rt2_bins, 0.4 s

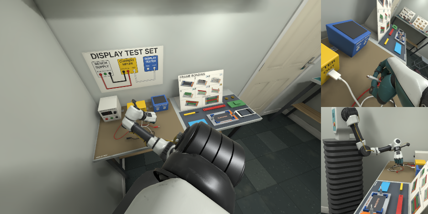R 379 -427 52, 16 -10 -98, -57 -82 0, 0, tips 17 36 106, 19 54 108, 6 45 62, -10 42 56, -22 42 51. Base. Head -55 46. Camera 37 -70 706, 40 -57 -72, -82 -57 0

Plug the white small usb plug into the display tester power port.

0 77 85 120 127 128 97 255 128 128 128 128 128 128 128 128 128 128 128 128 128 128 128 128 128 128 128 128
